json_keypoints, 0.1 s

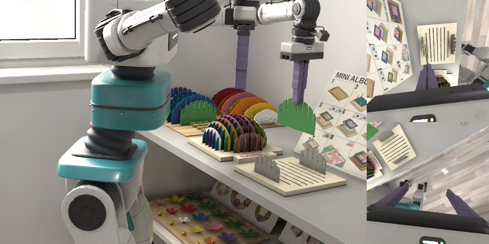R 329 -200 326, 0 0 -100, 0 -100 0, 128. L 497 149 213, 0 0 -100, -75 -66 0, 1. Base. Camera 334 -1607 573, -9 96 -25, 99 11 4
{"right": {"points": [329.2, -199.7, 445.5, 329.3, -125.8, 325.5, 329.3, -273.8, 325.6]}, "left": {"points": [496.8, 148.7, 332.6, 488.6, 142.1, 212.6, 504.6, 156.1, 212.6]}, "base": [0.0, 0.0, 0.000]}

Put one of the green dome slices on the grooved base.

{"right": {"points": [329.2, -199.8, 445.5, 329.2, -125.8, 325.6, 329.2, -273.8, 325.5]}, "left": {"points": [521.8, 116.5, 310.3, 514.4, 110.1, 190.3, 530.5, 122.3, 190.4]}, "base": [-0.1, 0.0, 0.000]}
